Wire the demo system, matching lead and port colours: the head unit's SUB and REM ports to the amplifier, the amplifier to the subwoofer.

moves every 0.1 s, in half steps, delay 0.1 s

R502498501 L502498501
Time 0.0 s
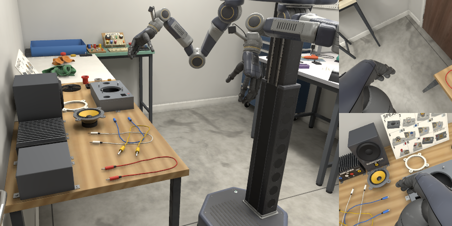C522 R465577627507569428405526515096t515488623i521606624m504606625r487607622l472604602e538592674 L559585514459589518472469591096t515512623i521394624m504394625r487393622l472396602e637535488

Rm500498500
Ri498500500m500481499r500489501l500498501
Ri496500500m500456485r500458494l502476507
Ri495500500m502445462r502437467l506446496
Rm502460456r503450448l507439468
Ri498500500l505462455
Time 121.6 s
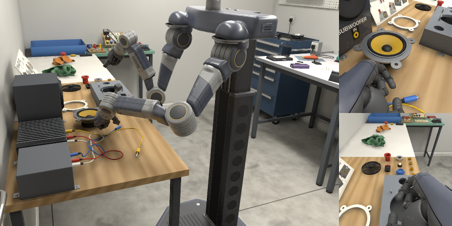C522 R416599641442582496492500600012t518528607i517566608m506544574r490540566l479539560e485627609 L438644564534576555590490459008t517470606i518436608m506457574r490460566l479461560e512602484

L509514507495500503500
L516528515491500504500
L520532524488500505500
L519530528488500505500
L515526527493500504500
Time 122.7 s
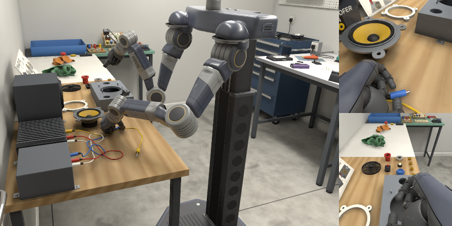C522 R416599641442582496492500600012t518528607i517566608m506544574r490540566l479539560e485627609 L442654571530582548591490460008t517470606i518436608m506457574r490460566l479461560e512605487

hold
Li500505500
Li501505500
Lt500499500i500505500
Lt500504500i500503500
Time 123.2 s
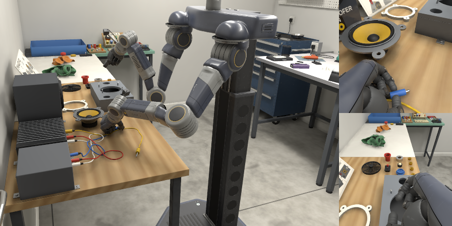C522 R416599641442582496492500600012t518528607i517566608m506544574r490540566l479539560e485627609 L442654571530583548591490460001t517465607i519442608m506457574r490460566l479461560e512605487

Lt501499498i501503498l500500499
Lt501495497i501505496m500500497r500500497l500500497
Lt501491496i501507495l501500497
Lm500500497
L505498497499496498500t501491496i502509495m500500497r500500497l501499497
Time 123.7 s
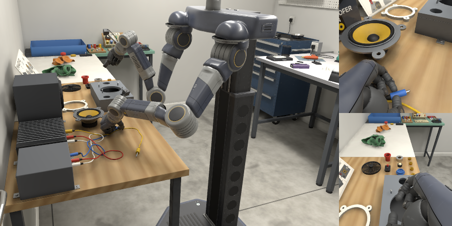C522 R416600641442582496492500600012t518528607i517566608m506544574r490540566l479539560e485627609 L442655571530583548591490460001t518466606i519444608m506457571r490460563l479461557e512605487

L508488494498490499500m500500497e506492485
L510478488500482500500t500492496i501508496m500500497r500500497e515492477
L511470482502474501500t500495498i501505498m500500497r500500497l500500498e524496476
L510466480502470501500t500496498i501504498m500500497l500500498
L510468478500470500500m500500497r499499498l500500498
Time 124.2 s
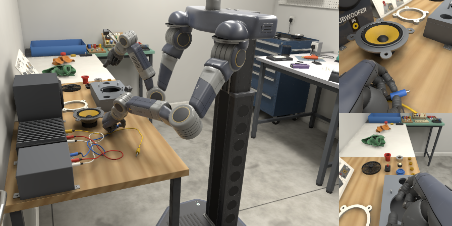C522 R416599641442582496492500600012t518528607i517566608m506544574r490540566l479539560e485627609 L444650568522583552596490475001t518466607i519444608m506457567r491460559l479460554e515604482

L510472478501470498500m500499498l500499499
L510474480501468498500l500499499
L508480486500476500500
Lr500498499
L502498501500498500500
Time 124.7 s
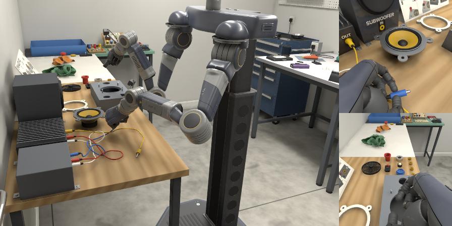C522 R416599641442582496492500600012t518528607i517566608m506544574r490540566l479539560e485627609 L445643563509582556599490499001t518466606i519444608m506456564r490459558l479459552e523607480

hold
hold
hold
L500496492498484499500
L498492485498468499500
